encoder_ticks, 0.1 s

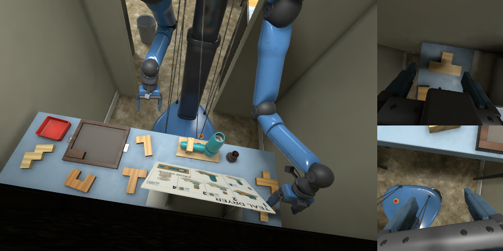R joints 4 -46 142 0 -76 160, 240 -227 34, 34 -2 -94, 26 -96 12, 94. L joints 21 29 85 10 -93 -23, 646 388 114, 38 -4 -92, -8 -100 1, 94. Torso joints 702. Base. Camera 717 -63 834, -46 6 -89, -11 99 12
2094,1523,3665,2048,1184,3868,94,2282,2377,3013,2159,990,1790,94,702,0,0,2048

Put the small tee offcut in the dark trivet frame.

2095,1523,3664,2048,1185,3867,94,2280,2376,3008,2158,995,1791,54,702,0,0,2048
